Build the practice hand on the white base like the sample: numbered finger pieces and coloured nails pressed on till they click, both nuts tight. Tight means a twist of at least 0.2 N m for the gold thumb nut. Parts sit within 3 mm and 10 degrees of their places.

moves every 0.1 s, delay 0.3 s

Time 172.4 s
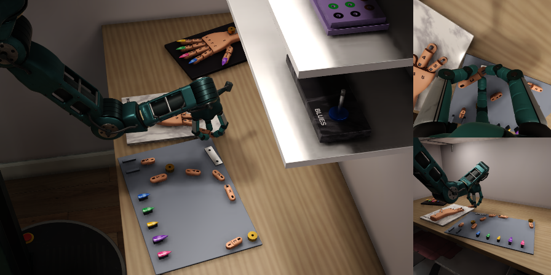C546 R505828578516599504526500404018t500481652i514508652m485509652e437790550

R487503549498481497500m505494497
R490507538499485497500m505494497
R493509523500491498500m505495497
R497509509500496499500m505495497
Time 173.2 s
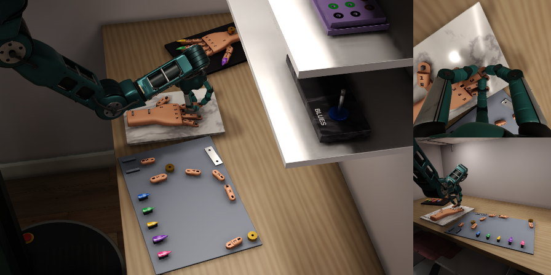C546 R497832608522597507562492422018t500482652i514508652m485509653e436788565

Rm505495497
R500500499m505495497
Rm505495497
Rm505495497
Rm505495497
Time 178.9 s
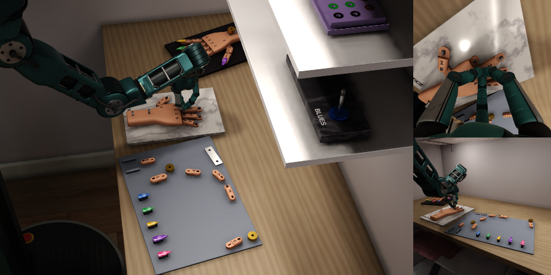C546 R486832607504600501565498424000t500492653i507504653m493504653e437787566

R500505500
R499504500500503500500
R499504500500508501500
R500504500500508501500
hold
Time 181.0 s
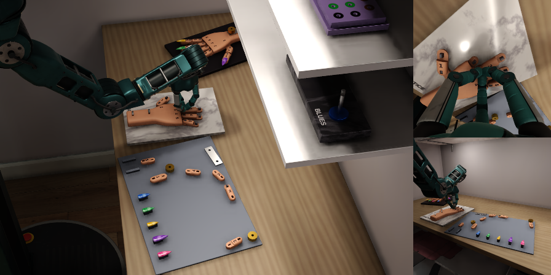C546 R487833607505600501561497421000t500493653i506503653m493504653e436788566

R498487482507480477500t500488500i511506500m489506500
R501493479503476475500
R501499479499476475500t500497500
R500501479495476475500i502501500
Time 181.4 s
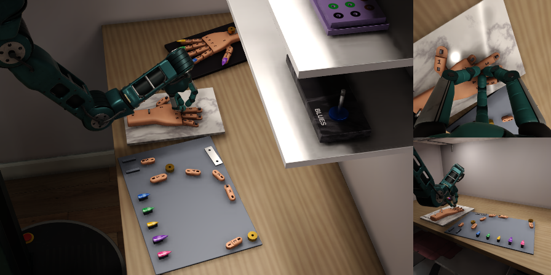C546 R486829604527595513568491427013t500484652i512507652m488507652e428795561

R500501478491477475500
R500501478487478476500
R501501478484478477500
R502501477480478480500
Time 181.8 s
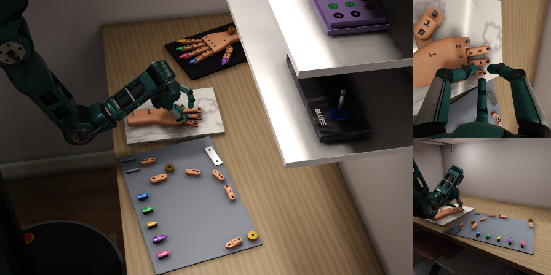C546 R487828595553581525581460456025t500479652i518510653m482510652e415801554

R502501476477479483500
R501501476474480486500
R501500476473480488500
R502500477472480492500
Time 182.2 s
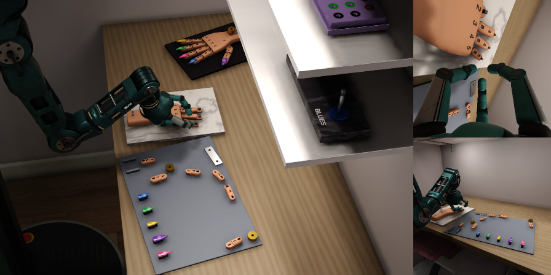C546 R488828585569568526571429497026t500479652i518511653m482510652e405805550

R503500477471481495500
R503500477471480498500
R502499477471480502500
R503499477472479506500
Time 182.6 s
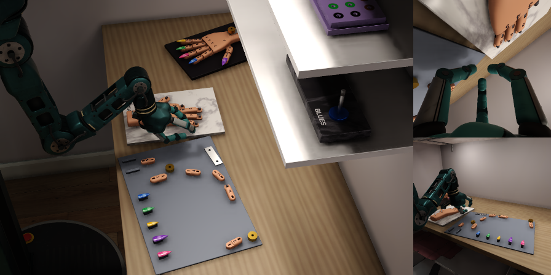C546 R488828574571567520553429546026t500479652i518511653m482510652e401805549

R503499478473478510500
R503500479476478514500
R503499480478478516500
R503499480481477518500
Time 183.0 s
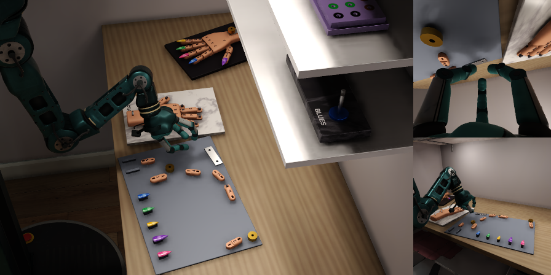C546 R489828562560579510532464588026t500479652i518511653m482510652e405805550

R503500481484475520500
R504500481487474521500
R504501481490475520500
R502505483493478516500
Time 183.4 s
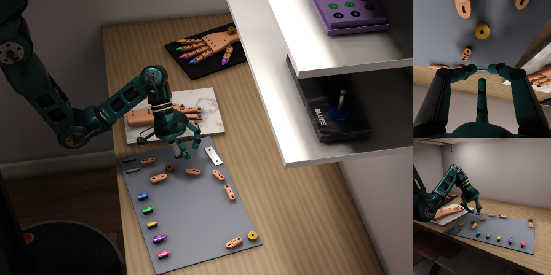C546 R490828554534594503503496600026t500479652i518511653m482510652e414802552

R501508487496482512500
R501509493498490506500
R500509497499496502500
R499506500500499500500
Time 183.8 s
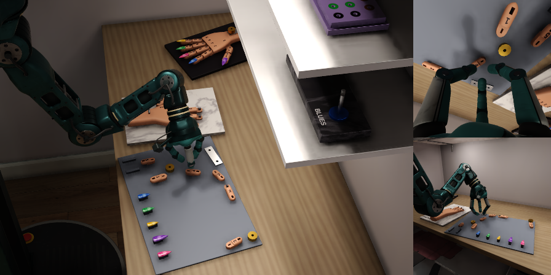C546 R490830546509600499470503595026t500479652i518511653m482510652e421800551

hold
hold
hold
R500505500
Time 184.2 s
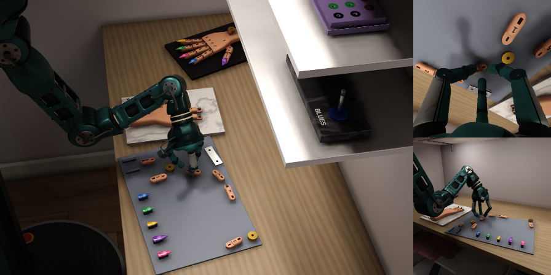C546 R490833545507600499466503594026t500479652i518511653m482510652e420800550

R500511500
R501513500
R501511500
R500509500
R500506500
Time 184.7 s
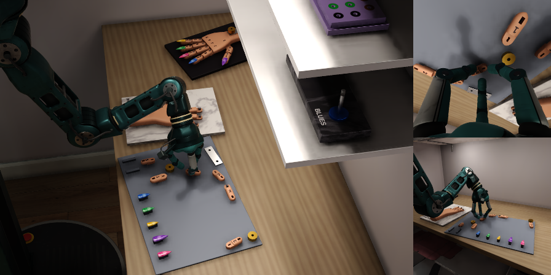C546 R490836546507600499466504594026t500479652i518511653m482510652e419800550

R500503500
hold
hold
R500500500t500505500i496497500m504498500
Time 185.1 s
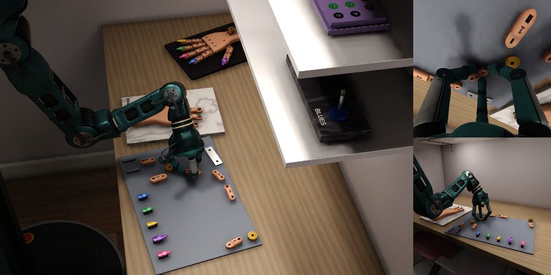C546 R491839546507600499467504594026t500479652i518511653m482510652e419801550

hold
Ri495497500m504498500
Rt500501499i498499499m502499499
Rt500504498i494497497m506497497
Rt500506497i492496495m508495495
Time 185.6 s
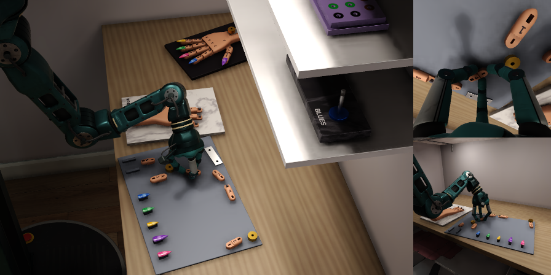C546 R491839546507600499467504594021t500482653i516509653m484509653e419801550

Rm508495496
hold
R500498500t500506498i493496497
R500494500
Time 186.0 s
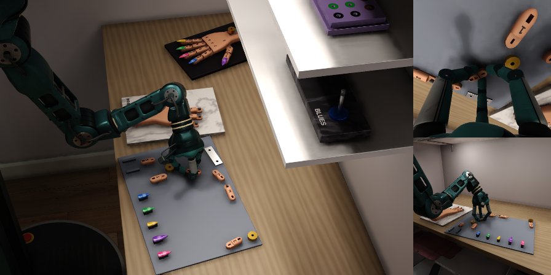C546 R491839546507600499467504594018t500483652i515508652m485509652e419801550

R500488500t500507497
R500483500
R500485500
hold
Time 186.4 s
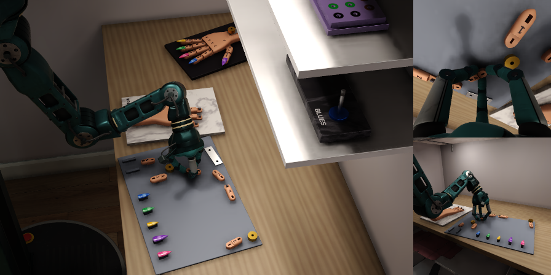C546 R491838546507600499467504594018t500483652i515508652m485509652e419800550

hold
hold
R501495504501506498500
R502491509502514496500
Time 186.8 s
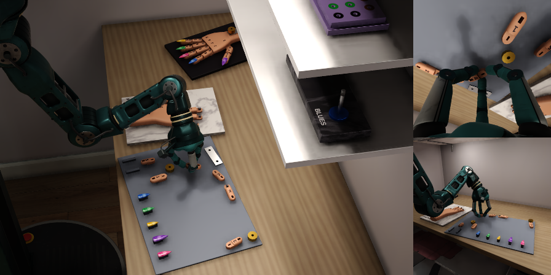C546 R491833546507600499467504594018t500483652i515508652m485509652e420800550

R502492513504520490500
R502496515506523484500
R502499517509525481500
R502500517512526481500
